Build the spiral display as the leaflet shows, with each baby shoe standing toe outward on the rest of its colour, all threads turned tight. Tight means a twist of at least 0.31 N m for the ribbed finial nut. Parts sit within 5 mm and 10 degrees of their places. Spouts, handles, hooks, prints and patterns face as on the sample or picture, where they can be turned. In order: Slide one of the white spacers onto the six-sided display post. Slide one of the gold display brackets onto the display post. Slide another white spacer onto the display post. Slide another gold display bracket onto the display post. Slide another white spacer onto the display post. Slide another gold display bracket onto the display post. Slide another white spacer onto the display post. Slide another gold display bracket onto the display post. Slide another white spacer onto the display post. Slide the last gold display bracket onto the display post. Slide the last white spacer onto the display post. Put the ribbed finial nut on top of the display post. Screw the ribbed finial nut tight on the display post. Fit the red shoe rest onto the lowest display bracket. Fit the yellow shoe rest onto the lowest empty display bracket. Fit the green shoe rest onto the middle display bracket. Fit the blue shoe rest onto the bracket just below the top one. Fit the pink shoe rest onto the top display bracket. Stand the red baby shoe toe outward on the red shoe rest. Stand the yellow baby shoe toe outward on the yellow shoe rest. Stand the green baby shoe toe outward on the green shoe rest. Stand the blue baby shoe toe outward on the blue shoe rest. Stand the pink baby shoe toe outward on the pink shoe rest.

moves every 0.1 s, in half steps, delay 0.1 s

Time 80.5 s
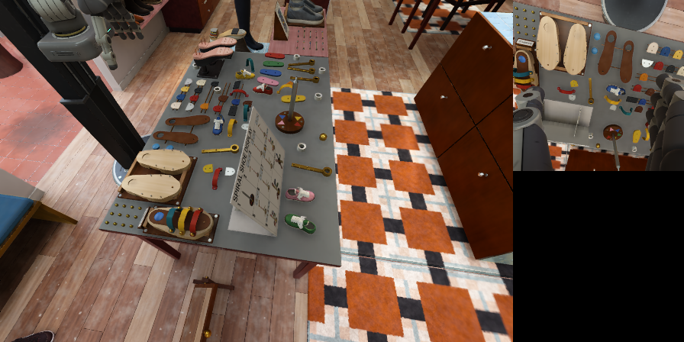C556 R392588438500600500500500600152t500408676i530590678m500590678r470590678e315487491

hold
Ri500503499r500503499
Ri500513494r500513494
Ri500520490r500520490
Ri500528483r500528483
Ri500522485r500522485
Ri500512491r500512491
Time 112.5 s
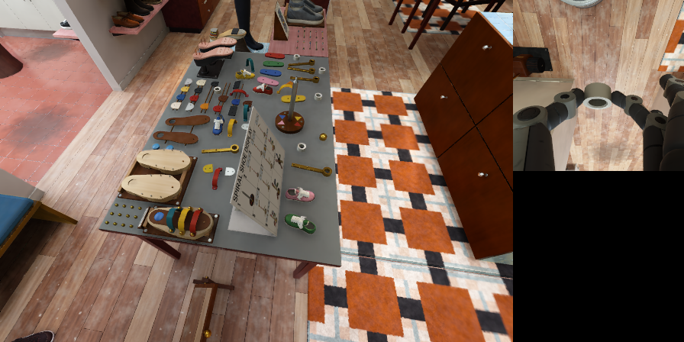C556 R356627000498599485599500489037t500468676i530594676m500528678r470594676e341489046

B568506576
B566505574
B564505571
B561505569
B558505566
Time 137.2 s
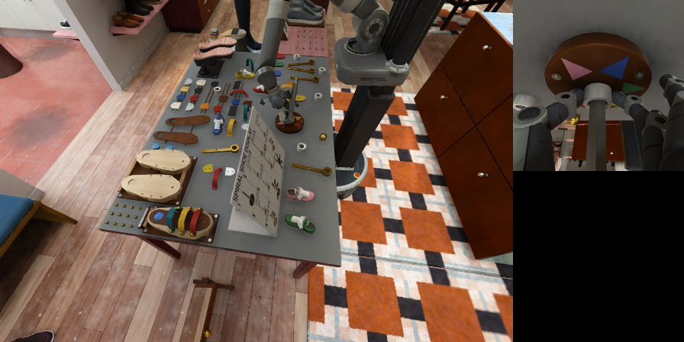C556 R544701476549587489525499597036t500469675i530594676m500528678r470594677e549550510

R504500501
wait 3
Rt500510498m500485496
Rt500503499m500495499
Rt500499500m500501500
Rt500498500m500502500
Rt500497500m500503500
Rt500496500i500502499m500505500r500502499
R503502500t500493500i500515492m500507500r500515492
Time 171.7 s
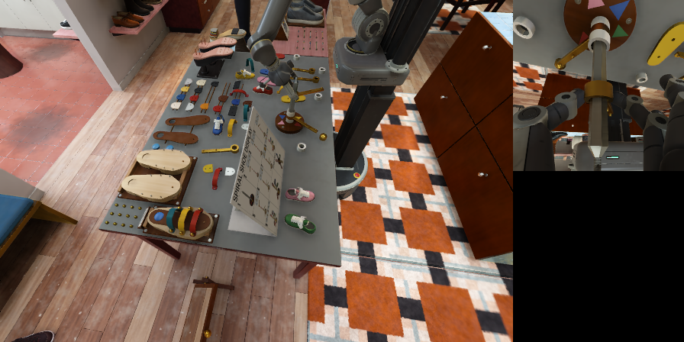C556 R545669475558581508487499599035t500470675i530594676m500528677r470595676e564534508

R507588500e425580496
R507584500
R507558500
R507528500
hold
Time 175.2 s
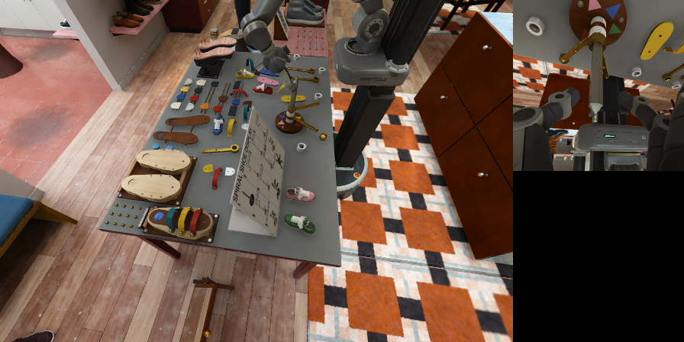C556 R539642477556582508488499599056t500459676i530618663m500539678r470624657e578523511

R485480607
R486502617498502499500
R493514617500502500500
R500522618
R506528617502500501500
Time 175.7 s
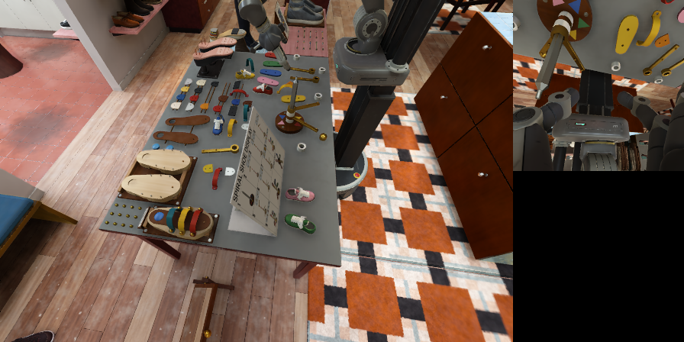C556 R535640510556583506491499600056t500459676i530619662m500539678r470625657e581521520

R513534614500502503500
R522536611500502503500e457534550
R528540610500502503500
R535542606500502503500
R543544602500502503500
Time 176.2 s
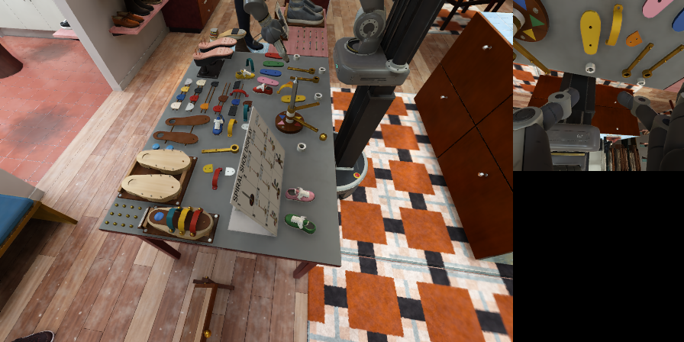C556 R539649539555583504493500600056t500459676i530619662m500539678r470625657e581522531

R551546597502502504500
R559548593502502504500
R565548588
R572550582500502503500e472536554
R576550576e475536556
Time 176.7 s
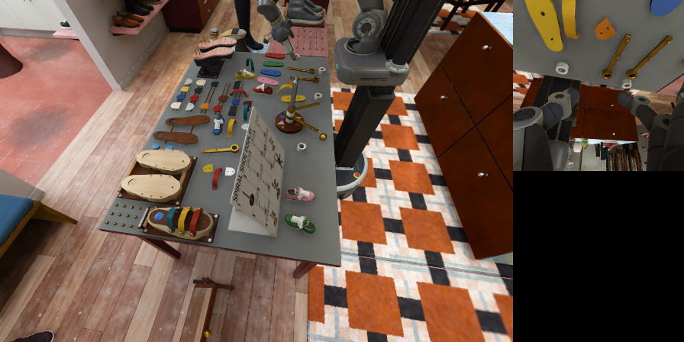C556 R554662565553584502495500600056t500459676i530619662m500539678r470625657e582525542

R583552573500502503500
R586552568502502504500
R591552562502502504500
R593552556
R595552552500502503500
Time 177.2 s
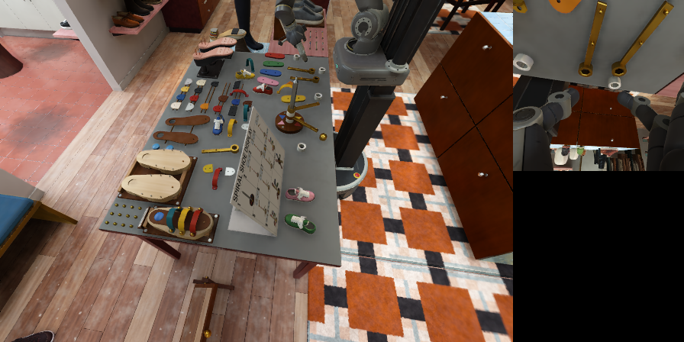C556 R578677583552586501498500600056t500459676i530619662m500539678r470625657e584529555

R596554548
R598556545
R588552535502500501500e485544548
R568544526e486540541
R543528516502500501500e479530522
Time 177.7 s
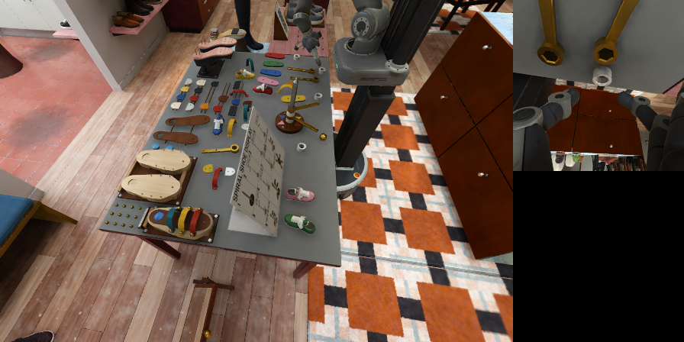C556 R602691595551586499500501600056t500459676i530619662m500539678r470625657e586537568

R518512505e476518503
R504504501502500501500
hold
hold
hold
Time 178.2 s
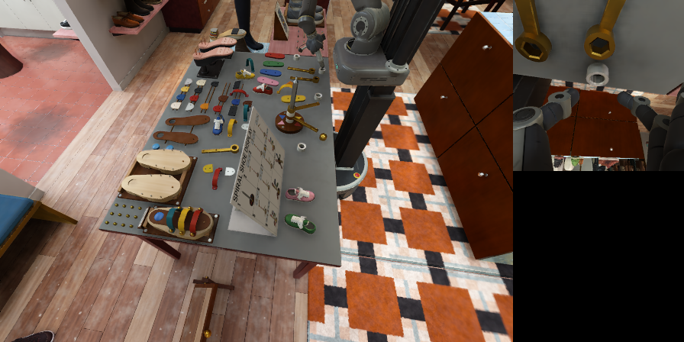C556 R606694596550587500500500600056t500459676i530619662m500539678r470625657e586538569

hold
R503502502
hold
hold
R504506501
R513516499
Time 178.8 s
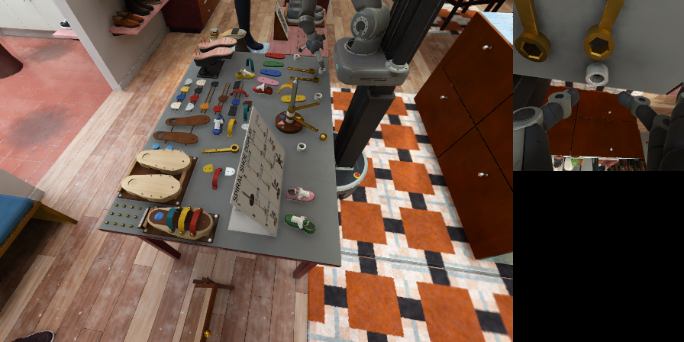C556 R606694596550587500500500600056t500459676i530619662m500539678r470625657e586538569

R520528499
R523532499
R521534498502500501500
R516538499
R507540500t500504500m500496500
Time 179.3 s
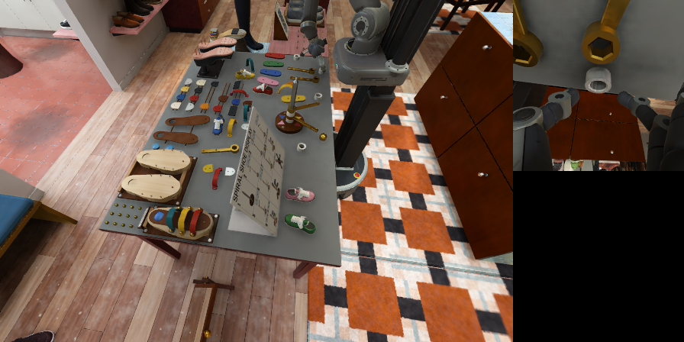C556 R610703596550587500500500600056t500459676i530619662m500539678r470625657e582545574

R502534501t500512500m500488500
R502524501t500512500
R504514501t500508500m500493500
R504506501t500503499i500505496m500495499r500498502
Rt500507498i500502499m500486496r500493506
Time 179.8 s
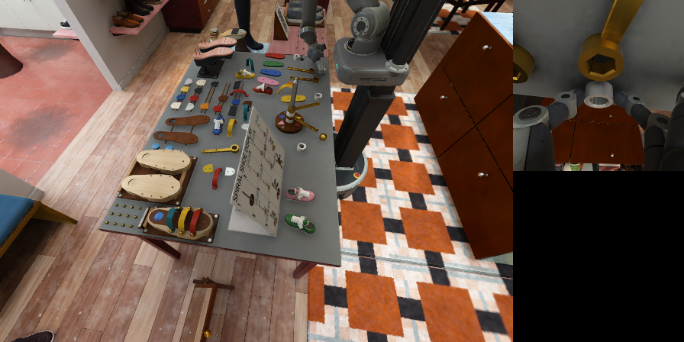C556 R610707596550587500500500600039t500468676i530620661m500530678r470624657e578550576

Rt500512496i500497502m500479493r500493506
R503500500i500492506r500492506
R500476500t500515496i500492506m500480494r500492506
R491450496i500492506r500492506
R462434485i500492505r500492505
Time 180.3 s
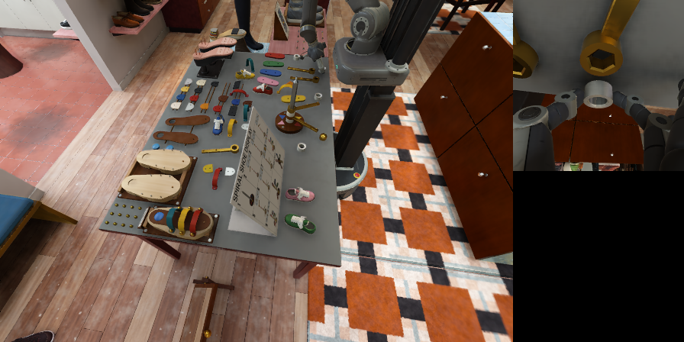C556 R609701595550587500500500600036t500469676i530612667m500529678r470613666e581544572

R431430473i500492505m500479493r500492505e500454448
R412434465i500493504r500492505e491464447
R408440460i500493504r500492505e481476450
R407442454i500494503r500492505e476486451
R408444450e473492454
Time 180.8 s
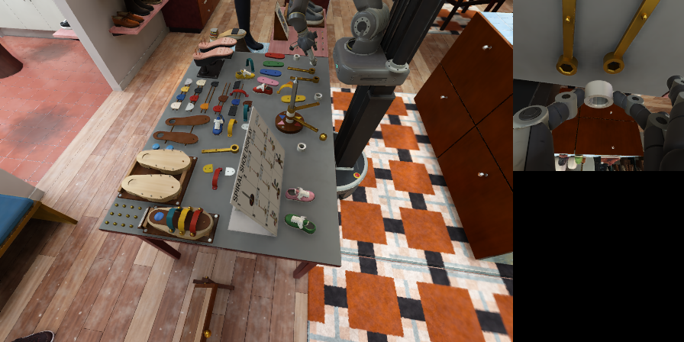C556 R582681584550587501500499600036t500469676i530600674m500529678r470600674e584531557

R411444442i500496502e470496459
R415446437e468500463
R418446432t500513496i500497501e465504466
R421446427e464508467
R428446422i500498501r500500499e463510469
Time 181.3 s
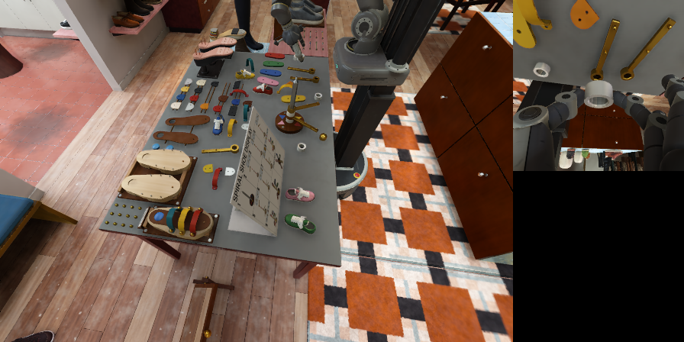C556 R561667568550587501500499600036t500469676i530596676m500529678r470598676e585524544

R435448415e464512472
R441448410
R448448404i500499500r500497501
R455450400
R465452397
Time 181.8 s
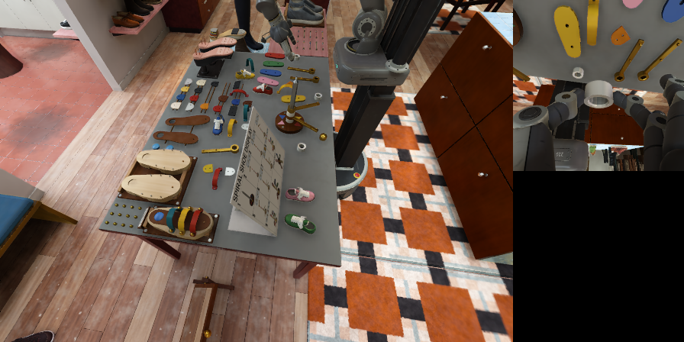C556 R543651539550587501500499600036t500469676i530594676m500529678r470595676e586520531

R476454392
R484458388
R491460388
R497462386
R506464384e458520483
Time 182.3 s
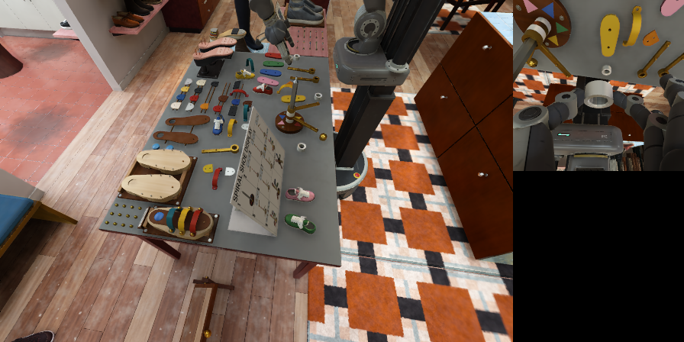C556 R539639508550587501500499600036t500469676i530595676m500529678r470595676e590517520

R513468384
R519474383
R522480386
R522490406
R520498431
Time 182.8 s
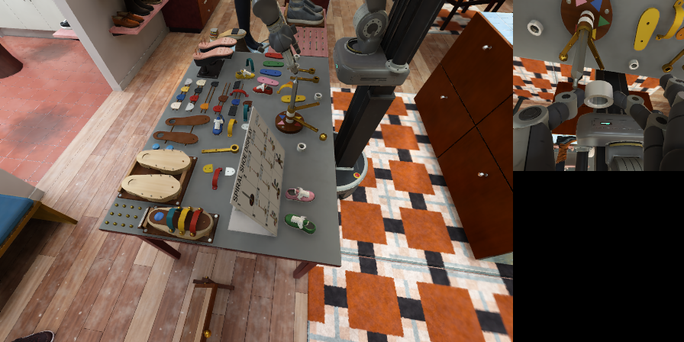C556 R544634479550587501499499600036t500469676i530595676m500529678r470595676e591516513

R512500462
hold
hold
R503502502
hold
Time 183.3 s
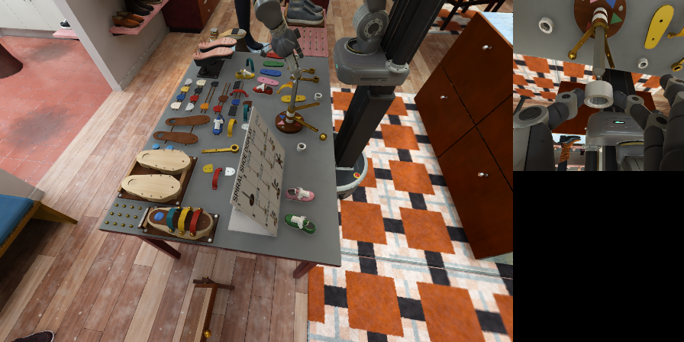C556 R545634476550587501500499600036t500469676i530595676m500529678r470595676e591516512

R506510499
R506518499
R504526498
R504532498
R504536498
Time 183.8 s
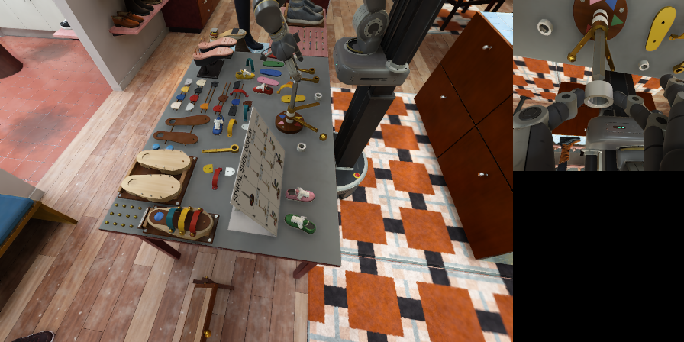C556 R545639476550587500500500600036t500469676i530595676m500529678r470595676e587517511

R503542500
R504556501
R504568498e415552506
R504574498
R503576500
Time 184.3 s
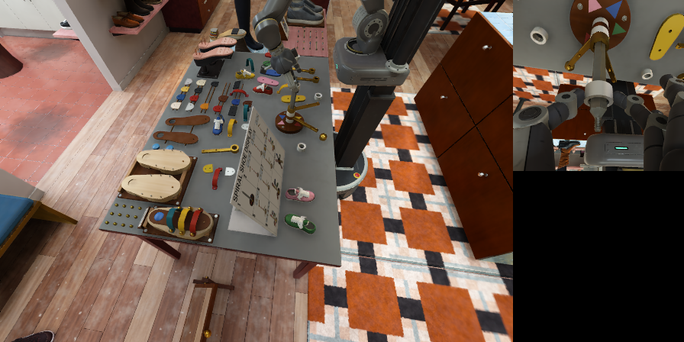C556 R545658476550586501500500600036t500469676i530595676m500529678r470595676e576524511

R503574500
R504574498
R504574498
R503570500
R503548500
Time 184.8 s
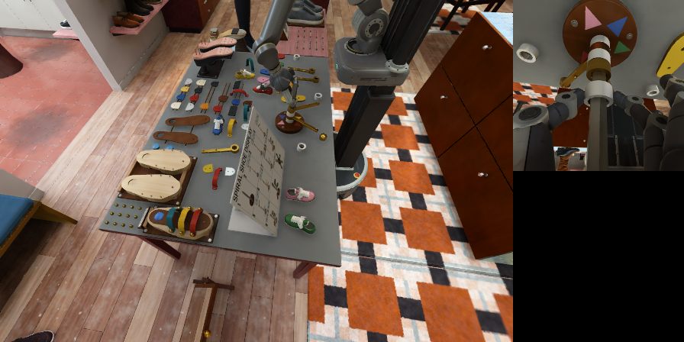C556 R545678476551586501500500600036t500469676i530595676m500529678r470595676e563534509

R503524500
hold
hold
hold
hold
hold
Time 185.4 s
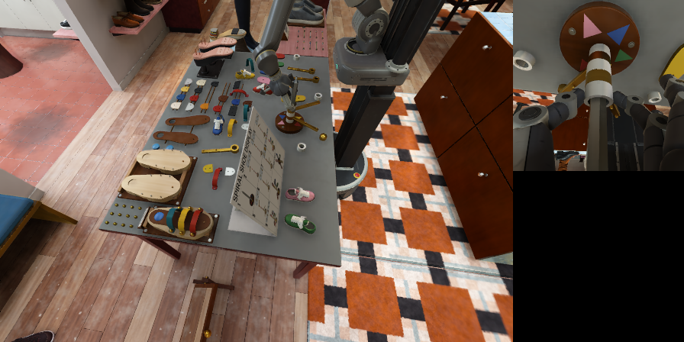C556 R545679476550587500500500600036t500469676i530595676m500529678r470595676e562536509

R504500498
hold
hold
R504502498
hold
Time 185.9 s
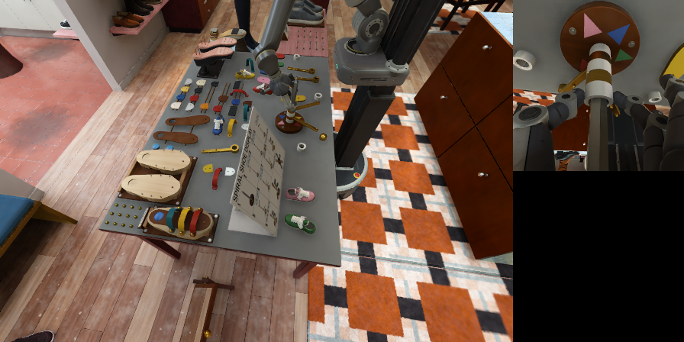C556 R545679475550587500500500600036t500469676i530595676m500529678r470595676e562536509

Rt500510497m500484495
Rt500503499m500494499
Rt500499500m500501500
Rt500498500m500502500
Rt500497500m500503500
Rt500496500m500504500
Rt500494500i500514492m500506500r500514493
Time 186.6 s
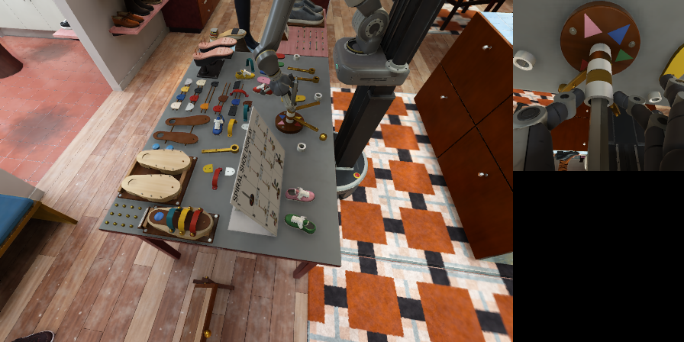C556 R545679475550587500500500600043t500466676i530595676m500533678r470595676e562536509

Ri500520489m500504500r500520489
Ri500520488r500522486
Ri500517488m500501500r500516489
R501496498i500511491r500511491
R488478499i500508494e478520511
